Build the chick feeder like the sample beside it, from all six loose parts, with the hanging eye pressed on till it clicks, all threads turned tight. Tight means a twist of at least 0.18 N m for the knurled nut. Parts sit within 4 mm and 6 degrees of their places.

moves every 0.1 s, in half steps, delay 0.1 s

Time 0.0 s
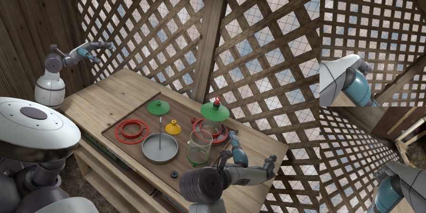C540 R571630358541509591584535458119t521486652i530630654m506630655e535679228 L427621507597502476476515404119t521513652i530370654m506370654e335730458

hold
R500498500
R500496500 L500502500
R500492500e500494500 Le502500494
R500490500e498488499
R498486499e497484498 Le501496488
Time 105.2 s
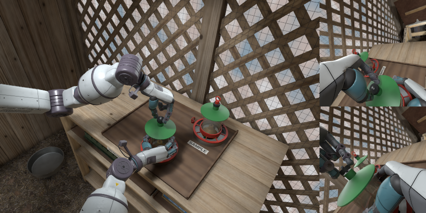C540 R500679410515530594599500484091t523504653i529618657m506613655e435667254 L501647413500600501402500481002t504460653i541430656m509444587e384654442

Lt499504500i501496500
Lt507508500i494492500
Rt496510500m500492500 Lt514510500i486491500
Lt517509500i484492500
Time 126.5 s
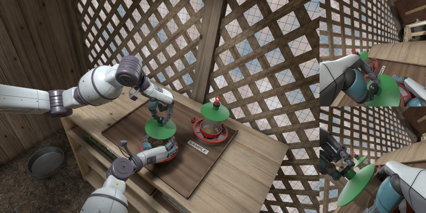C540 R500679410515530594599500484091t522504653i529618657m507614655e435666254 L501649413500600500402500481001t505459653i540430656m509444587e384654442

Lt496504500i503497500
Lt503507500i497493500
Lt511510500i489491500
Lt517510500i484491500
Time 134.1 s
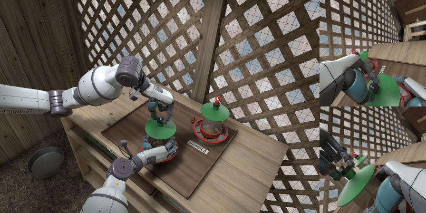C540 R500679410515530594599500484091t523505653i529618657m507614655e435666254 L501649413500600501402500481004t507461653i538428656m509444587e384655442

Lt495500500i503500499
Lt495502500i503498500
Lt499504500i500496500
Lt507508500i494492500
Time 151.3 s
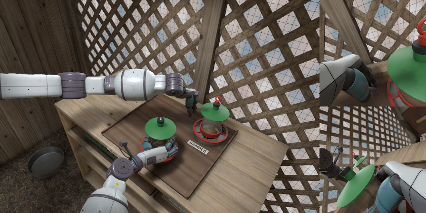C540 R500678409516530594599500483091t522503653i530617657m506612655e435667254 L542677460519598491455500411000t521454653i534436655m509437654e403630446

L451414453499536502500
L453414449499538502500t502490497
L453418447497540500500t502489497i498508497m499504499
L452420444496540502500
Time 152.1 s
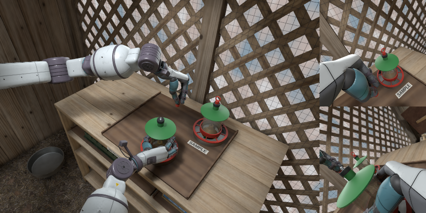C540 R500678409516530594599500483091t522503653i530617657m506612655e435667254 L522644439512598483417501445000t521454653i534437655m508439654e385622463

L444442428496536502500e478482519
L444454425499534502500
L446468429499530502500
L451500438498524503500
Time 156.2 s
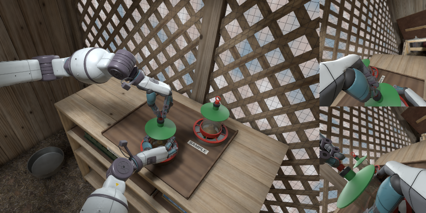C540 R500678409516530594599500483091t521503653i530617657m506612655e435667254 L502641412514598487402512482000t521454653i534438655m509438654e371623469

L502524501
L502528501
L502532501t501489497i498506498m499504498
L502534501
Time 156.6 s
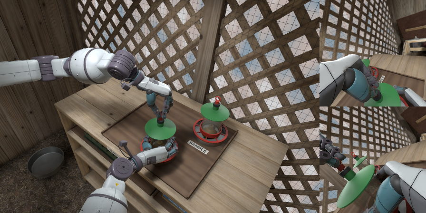C540 R500678409516530594599500483091t521503653i530617657m506612655e435666254 L502641412515598487402512482000t521454653i534437655m509438654e371624469

L502536501
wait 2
L502530504
L502524504
L503518502
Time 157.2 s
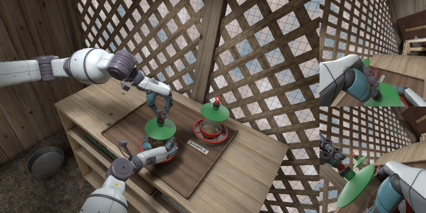C540 R500679409516530594599500483091t521503653i531617657m506612655e435667254 L502641412515598487402512482000t521453653i534437655m509438654e371624469

L502512501
L500506503
L500500503
hold
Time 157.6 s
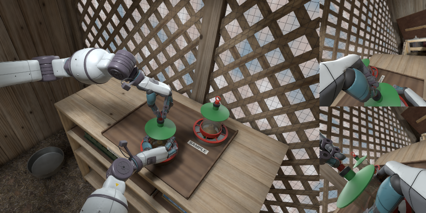C540 R500678409516530594599500483091t521503653i530617657m506612655e435667254 L502641412514598487402512482000t520454653i534437655m509438654e371624469

hold
Rt498514500i501501499 L500498503
L502496501
hold
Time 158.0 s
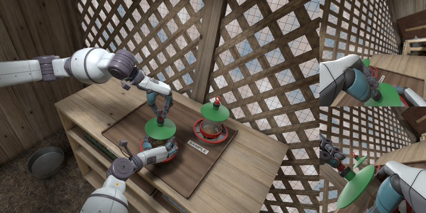C540 R500678410516530594599500483091t521503653i530617657m506612655e435667254 L503641413514598487402512482000t520454653i533438655m509439654e371624469

hold
L498498499
hold
Rt500514500
hold
L498498499500500500500
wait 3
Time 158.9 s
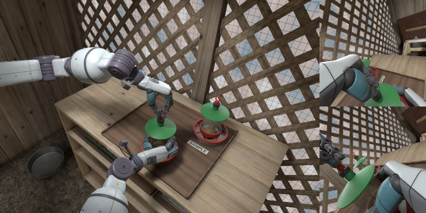C540 R500678409516530594599500483091t521503653i530617657m506612655e435666254 L503641413515598487402512482000t520455654i533438655m508439654e371624469

Rt501512501i500501500m500495500 Lt503490497i499504498m500503499
Rt500505501m500498500 Lt501496499i500502500m500501500
Rt500499500m499500500 Lt500501500i500499500m500499500
Rm500500499
Rt500499500i500501500m500501500 L499500502i499499500m500499499
Rt500499500 Lt500500499i500499500m500499499
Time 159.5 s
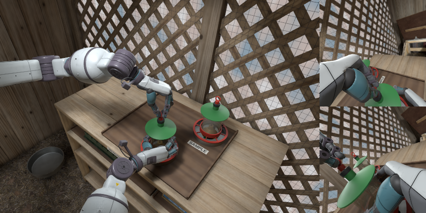C540 R500678409516530594599500483094t521501653i530618657m505613655e435666254 L503640412515598487402513482000t520457654i534437655m509437654e371623469

Rt500498500m500502501 Lt500502499i500498500m500498499
Rt500493500i500503499m500506500 Lt500505500i500493500m500493501
Rt501488500i500508498m500512500 Lt501509500i501484501m500488501
Rt501488498i500512496m500514499 Lt501509500i500483501m500486501
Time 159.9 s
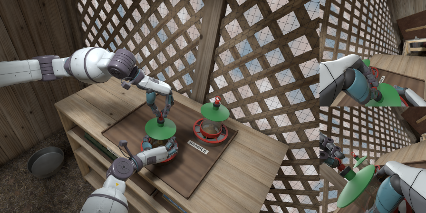C540 R500678409516530594599500483099t520498653i530619657m505616655e435666254 L503640413515598487402512482004t520459653i533434655m509435653e371623469

Ri500512496 Lt501509500i500488499m500487500
Rt500497499i500506498 Lt501504500
Lt500501500i500499499
Lt500498500
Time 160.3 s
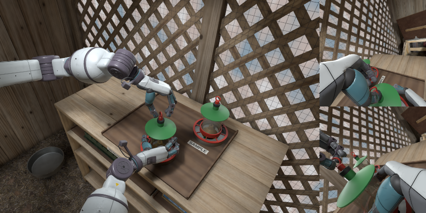C540 R500678409516530594599500483119t521487651i530626655m505630654e435667254 L503640413515598487402512482030t521469653i533418654m509419654e371624469

hold
Lt500498500
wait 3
R496496485 L500484500
R494488465 L500466500
R492480441e500490440 L494446501
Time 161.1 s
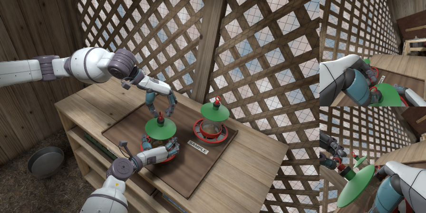C540 R500678408516531594599500483119t521486651i530627654m505630654e434667251 L503639413515598487402512482029t521466653i533418654m509417654e372623469

R490474427e501484426 L488438503
R487470420e500482420 L470444513
R487468425e499480422 L450464523
R488468433e500478430 L434480531
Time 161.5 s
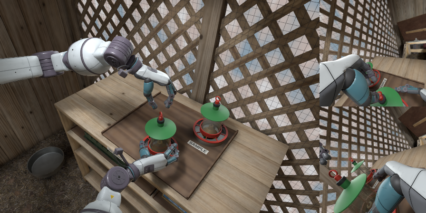C540 R498673395516531594599500483119t521486651i530627654m505630654e434664239 L500628414515598487402512482028t521466653i533418654m509417654e371619471

R489466444e500478440 L428486536
R493472457e501480453 L430492533500500503500
R495480466 L438494529
R498486479 L453494522
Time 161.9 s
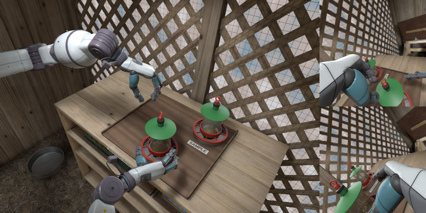C540 R495667383516531594599500483119t521486651i530627654m505630654e434660226 L486625420515598488402512482028t521466653i533418654m509417654e357613477

L464498518
L477500510
hold
hold
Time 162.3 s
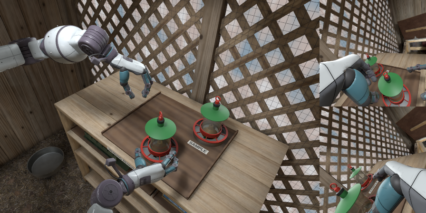C540 R495665380516531594599500483119t521486651i530627654m505630654e434659223 L477624424514598488402512482028t521466653i533418654m509417654e347608480

hold
hold
hold
hold
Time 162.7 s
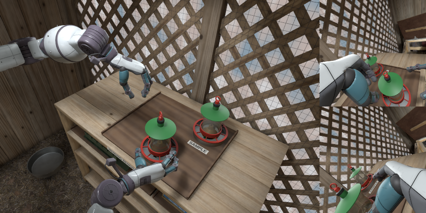C540 R495665380516530594599500483119t521486651i530627654m505630654e434659224 L477624424514598488402511482028t521466653i533418654m509417654e347608480

hold
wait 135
R497520500497504500500
R492542501496508502500
R483564500490514503500e474534518
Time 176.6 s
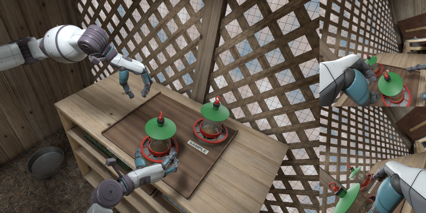C540 R495668380517532593598500482119t521486651i530628654m505630654e434659224 L477624424514598488402511482028t521466653i533418654m509417654e347608480

R476572495488520503500e470538523
R478578496485524504500e466540532
R482580501486524505500e466542542
R498566516488520503500e479534552
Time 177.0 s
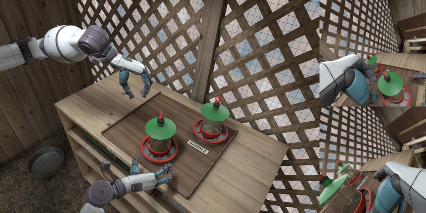C540 R491685379530541586594500466119t521486651i530628654m505630654e426669231 L477624424514598488402512482028t521466653i533418654m509417654e347608480

R512556524489516504500e489526557
R523534530492512504500e502514554
R527514528494508501500e509504544
R517504518
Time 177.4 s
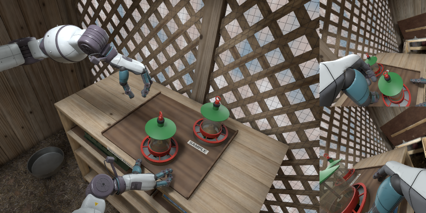C540 R495693384537546581591500458119t521486651i530628654m505630654e425673241 L478624424514598488402511482028t521466653i533418654m509417654e347608480

R506502505
hold
hold
hold
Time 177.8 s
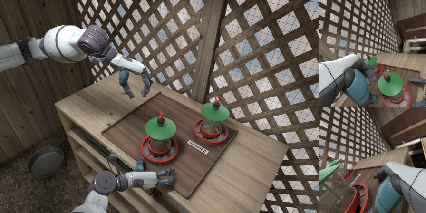C540 R496693385537546580591500458119t521486651i530628654m505630654e426673242 L477624424514598488402511482028t521466653i533418654m509417654e347608480

hold
hold
hold
hold
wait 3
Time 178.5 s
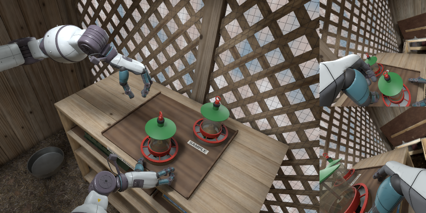C540 R496693385537547580591500458119t521486651i530628654m505630654e426673242 L477624424514598488402511482028t521466653i533418654m509417654e347608480

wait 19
R504500505
R507500508
R508500509
R506500505
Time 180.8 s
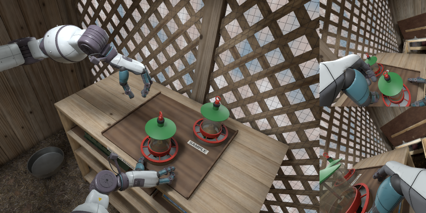C540 R497693386537546580591500458119t521486651i530628654m505630654e426673244 L477624424514598488402511482028t521466653i533418654m509417654e347608480

R505500504
R503500502
R503500502
R500500500
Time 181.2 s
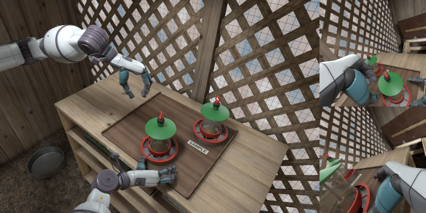C540 R498693387537547580591500458119t521486651i530628654m505630654e426673244 L477624424514598488402511482028t521466653i533418654m509417654e347608480

R488498489
R477492478e493500472
R469476464e496496462
R467456460e498490456
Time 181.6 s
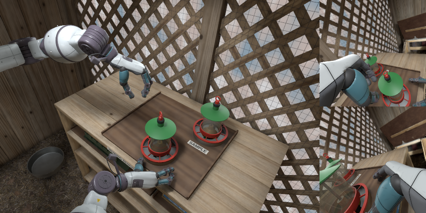C540 R495692384537547580591500458119t521486651i530628654m505630654e425673242 L478624424514598488402511482028t521466653i533418654m509417654e347608480

R472442461e501486458
R477436465e505484464
R478438469e507484468
R480444473e508486473
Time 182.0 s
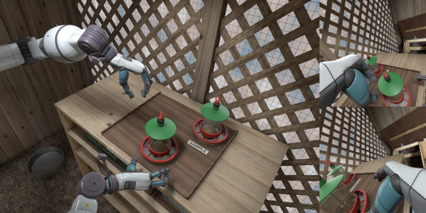C540 R489680376538547580591499458119t521486651i530628654m505630654e426670233 L477624424514598488402511482028t521466653i533418654m509417654e347608480

R485452476e507486478
R489466482e505490484
R494478491e503494492
hold
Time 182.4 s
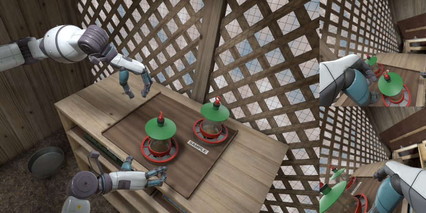C540 R486671371537547580591500458119t521486651i530628654m505630654e427667228 L477624424514598488402511482028t521466653i533418654m509417654e347608480

hold
hold
hold
hold
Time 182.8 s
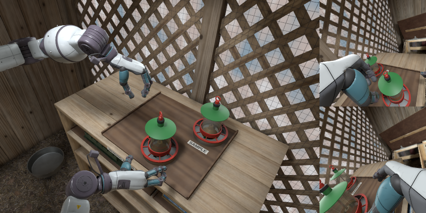C540 R486671371537547580591500458119t521486651i530628654m505630654e427667228 L477624424514598488402511482028t521466653i533418654m509417654e347608480

hold
hold
hold
hold
